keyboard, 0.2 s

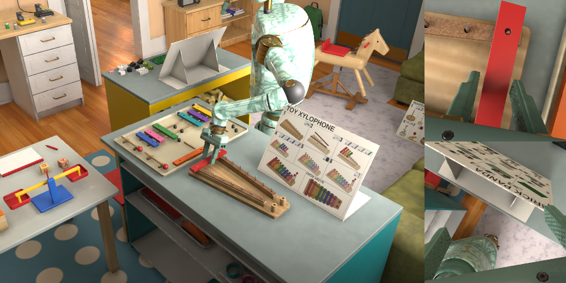R 64 744 2485, -41 91 5, 10 -1 99, 110. L -15 1072 1500, -26 93 -25, -71 -1 70, 37. Base. Camera 1127, 0 55 84, 100 0 0

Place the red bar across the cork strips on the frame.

L> z3
